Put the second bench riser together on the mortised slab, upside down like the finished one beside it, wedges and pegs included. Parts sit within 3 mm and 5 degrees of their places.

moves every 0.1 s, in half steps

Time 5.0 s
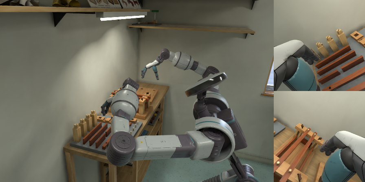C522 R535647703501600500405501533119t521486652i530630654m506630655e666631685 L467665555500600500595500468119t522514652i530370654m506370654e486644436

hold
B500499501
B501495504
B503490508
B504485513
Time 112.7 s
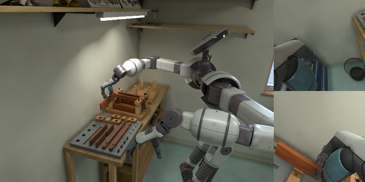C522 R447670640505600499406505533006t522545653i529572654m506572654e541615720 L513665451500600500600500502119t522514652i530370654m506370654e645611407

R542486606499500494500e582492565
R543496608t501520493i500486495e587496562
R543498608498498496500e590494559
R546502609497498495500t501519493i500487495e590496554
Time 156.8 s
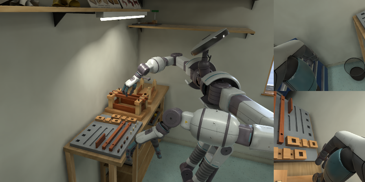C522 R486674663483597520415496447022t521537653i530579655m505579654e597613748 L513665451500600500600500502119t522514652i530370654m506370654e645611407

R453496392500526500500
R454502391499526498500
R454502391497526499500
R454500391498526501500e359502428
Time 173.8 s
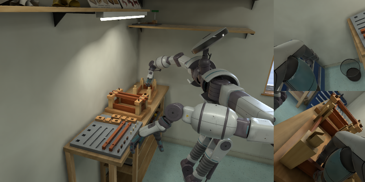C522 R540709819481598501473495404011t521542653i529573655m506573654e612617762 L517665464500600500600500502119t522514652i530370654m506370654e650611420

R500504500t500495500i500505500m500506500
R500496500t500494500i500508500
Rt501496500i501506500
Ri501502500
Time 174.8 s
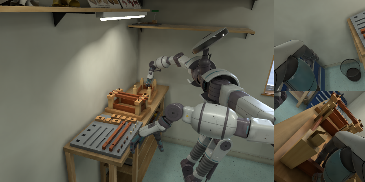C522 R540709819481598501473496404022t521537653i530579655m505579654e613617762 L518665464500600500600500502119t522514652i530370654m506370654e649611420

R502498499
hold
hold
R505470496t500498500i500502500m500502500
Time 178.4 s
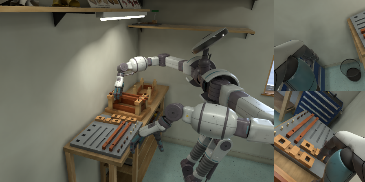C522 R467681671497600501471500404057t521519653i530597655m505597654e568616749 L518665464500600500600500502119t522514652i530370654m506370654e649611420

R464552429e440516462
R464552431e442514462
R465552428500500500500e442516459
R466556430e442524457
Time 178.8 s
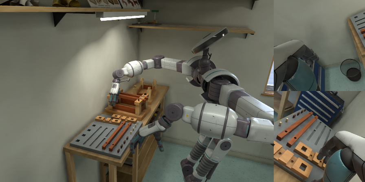C522 R458693655499600501471501404057t521519653i530597655m505597654e555620740 L518665464500600500600500502119t522514652i530370654m506370654e649611420

R464550429499500498500e442524453
R464552431e445524451
R464550429e446524448
R464554431500502500500e447528446
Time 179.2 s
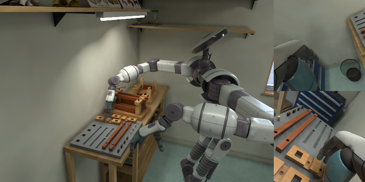C522 R451703640500600501471501404057t521519653i530597655m505597654e543625729 L517665464500600500600500502119t522514652i530370654m506370654e649611420

R468550433e453528447
R477530458500500500500e470516466
hold
R501500502
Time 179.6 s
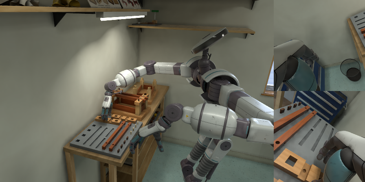C522 R446710630501600501471501404057t521519653i530597655m505597654e536629722 L517665464500600500600500502119t522514652i530370654m506370654e649611420

hold
hold
hold
R500518500498500501500
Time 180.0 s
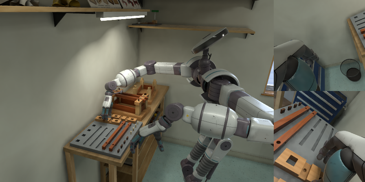C522 R446710631501600501471501404057t521519653i530597655m505597654e536629722 L518665464500600500600500502119t522514652i530370654m506370654e650611420

R500530500
R501530502
R497512499
R497506495
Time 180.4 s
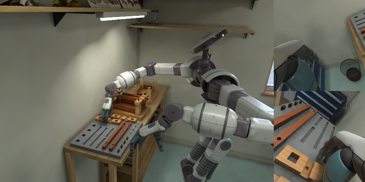C522 R446715631500600500471500404057t521519653i530597655m505597654e537631722 L517665464500600500600500502119t522514652i530370654m506370654e650611420

R497502488
R495500485
R495498485
R497500490
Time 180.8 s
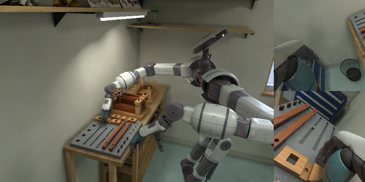C522 R445715629501600500470500404058t521519653i530597655m505597654e535632720 L518665464500600500600500502119t522514652i530370654m506370654e649611420

hold
hold
R500482500
R503466501501500502500e503476507
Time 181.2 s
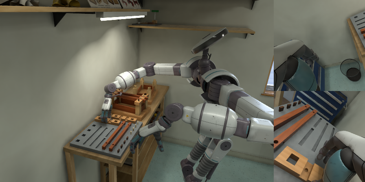C522 R445713628500600500471500404058t521519653i530597655m505597654e535632720 L517665464500600500600500502119t522514652i530370654m506370654e650611420

R507468501503502512500
R515484504507502519500
R522502505508502525500
R520502504509502527500
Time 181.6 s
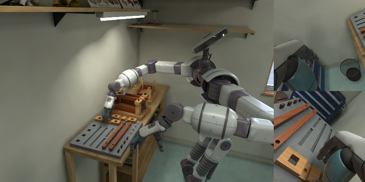C522 R448710629486599505469500405058t521519653i530597655m505597654e539626725 L518665464500600500600500502119t522514652i530370654m506370654e649611420

R512504503504502518500
R504500500
hold
hold
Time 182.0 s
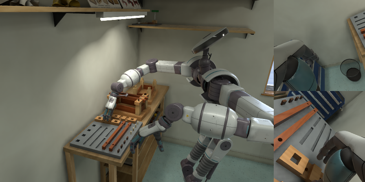C522 R448710629481598506468500405058t521519653i530597655m505597654e541625727 L518665464500600500600500502119t522514652i530370654m506370654e650611420

hold
hold
R496516502503500501500
R492532502t500503500i500498500m500499500e491508491
R492542502t500507500i500495500m500495500e490512489
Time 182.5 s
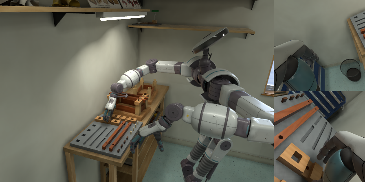C522 R448713629481598507468501405057t521519653i530597655m505597654e540626726 L518665464500600500600500502119t522514652i530370654m506370654e649611420

R489536501i500495500
R494522501i500495500m500495500
R498512501t500503500i500495500m500496500
Rt500499500i500499500m500501500
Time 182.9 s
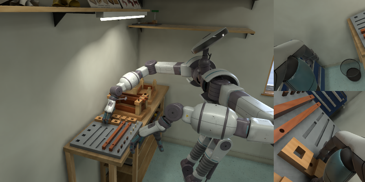C522 R446719630481598507468501405046t521525653i530591655m505591654e539628725 L517665464500600500600500502119t522514652i530370654m506370654e649611420

Rt501511498i500493498m500498499
Rt502524495i500486497m501494498
Rt503532491i499480495m501490497
Rt503530492
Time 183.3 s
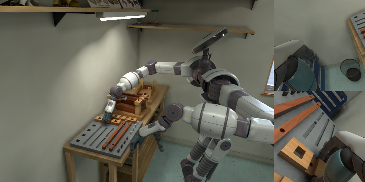C522 R446719630481598507468501405042t521527653i530590654m506591654e539629725 L518665464500600500600500502119t522514652i530370654m506370654e649611420

Rt503530492i499479495m500489498
Rt503529492
R500498500t503527493i500481496m500490498
R500486500t502524494i500483496m500492498
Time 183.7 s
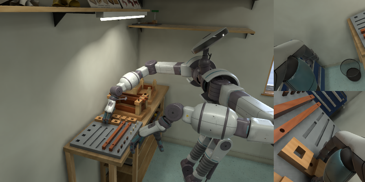C522 R446719630481598507468501405042t521527653i530589654m506590654e539629725 L518665464500600500600500502119t522514652i530370654m506370654e649611420

R500472500t502521495i500485497m500493498
R500462500t502519496i500487497m500494498
R502464499t501517497i500488498
R502476499t501516497m500495499
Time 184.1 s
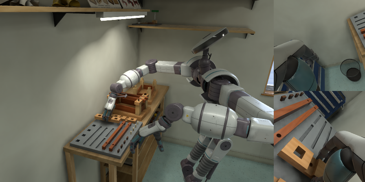C522 R447712630480598507468501405043t521526653i530589655m505590654e540626726 L518665464500600500600500502119t522514652i530370654m506370654e650611420

Rt501516497i500489498
Rt501516497
Rt501515497i499490498
R503494505t501514497
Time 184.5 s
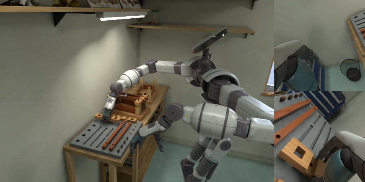C522 R447711630481598507468501405043t521526653i530589655m505590654e540626726 L517665464500600500600500502119t522514652i530370654m506370654e649611420

R516468532m500496499e524480526
R531442565t501515497e548466550
R541426585e566464564
R545426585t501517497i500489498m501495499e572470561
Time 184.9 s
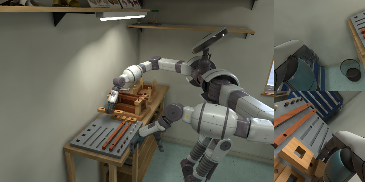C522 R453700642480598507468501405043t521526653i529589655m505590654e549620735 L518665464500600500600500502119t522514652i530370654m506370654e650611420

R543426584t501518497e572472557
R540422583e574470553
R542428582e574476549
R540426583t501516497e574478544
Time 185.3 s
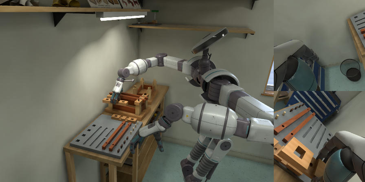C522 R461685659480598507468500405043t521527653i530590655m506590655e564615746 L517665464500600500600500502119t522514652i530370654m506370654e650611420

R542426587t501514497i500490498e575480540
R543432590e575482537
R547442593t501513497i500491498m500495498e582486536
R549456596e582492532
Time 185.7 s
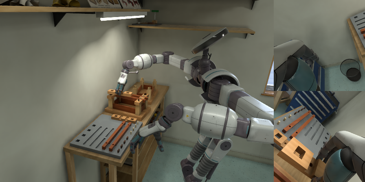C522 R470672677480598507468500405043t521526653i530589655m506590654e580611754 L518665464500600500600500502119t522514652i530370654m506370654e650611420

R551470602500498500500t501514497
R553484605t501518497i500489498m500495499
R555498609t502520496i499487498m500494499
R554498607501500497500t502521495i499487497m500494498
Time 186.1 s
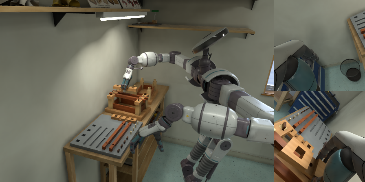C522 R480669696480598506469500405043t521527653i530590655m506590654e598611760 L518665464500600500600500502119t522514652i530370654m506370654e650611420

R553498605t502520496
R555500605t501518496i500488497m500494498
R553500605
R553500605
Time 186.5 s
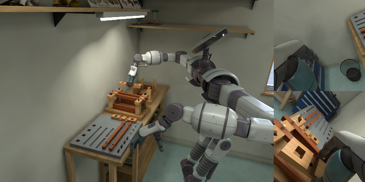C522 R492669721480598506470500405043t521527653i530589654m506590654e614611763 L518665464500600500600500502119t522514652i530370654m506370654e650611420

R553500605
R553500605e557504504
R553498605e552506502
R553500605e549508501
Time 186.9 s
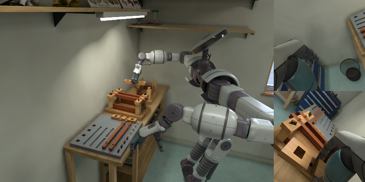C522 R503670742480598506470500405043t521527653i530589654m506590654e627612763 L518665464500600500600500502119t522514652i530370654m506370654e649612420

R550496605
R553502605
R553504605501498497500
R552502604
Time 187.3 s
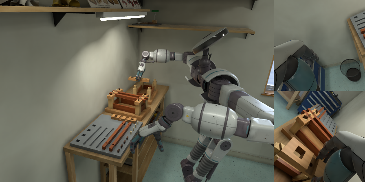C522 R514670764480598505471499404043t521527653i530589654m506590654e635612763 L518665464500600500600500502119t522514652i530370654m506370654e649611420

R551506602
R552510604
R552512604
R552514604e500504500
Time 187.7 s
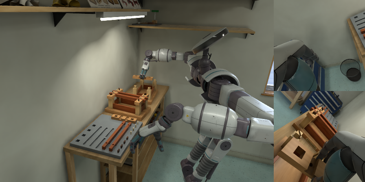C522 R523671783480598505471499404043t521527653i530589654m506590654e637612763 L518665464500600500600500502119t522514652i530370654m506370654e650611420

R552516604e496508500
R550516605
R549514603
R550518600
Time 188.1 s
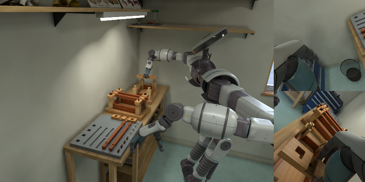C522 R535675807480598505471499404043t521527653i530589654m506590654e635612763 L518665464500600500600500502119t522514652i530370654m506370654e650611420

R543524586
R531530565
R516526537
R504514513
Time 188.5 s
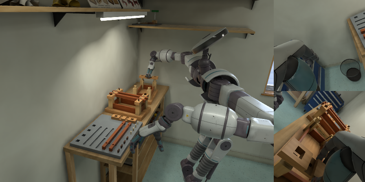C522 R541680819480598505471499404043t521527653i530589654m506590654e629613763 L517665464500600500600500502119t522514652i530370654m506370654e650611420

hold
hold
hold
hold
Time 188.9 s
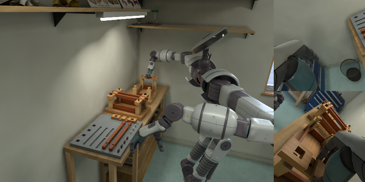C522 R541680819481598506471500404043t521527653i530589654m506590654e628613763 L518665464500600500600500502119t522514652i530370654m506370654e649611420

R498504501500498504500
R498508501501498506500
R500512500500498504500
R502512499
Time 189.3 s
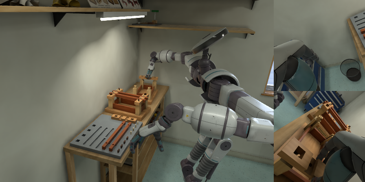C522 R541682819478597505472499404043t521527653i530589654m506590654e629613763 L518665464500600500600500502119t522514652i530370654m506370654e649611420

hold
hold
hold
R500514500
R500528500501500502500
